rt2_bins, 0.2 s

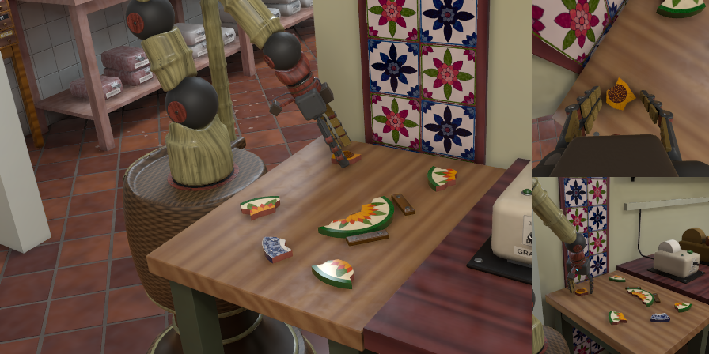R 385 87 28, 30 27 -91, 53 -85 -7, 80. Camera 1159 -1256 740, -54 72 -44, 83 55 -11

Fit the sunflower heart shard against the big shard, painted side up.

0 128 128 128 128 128 128 145
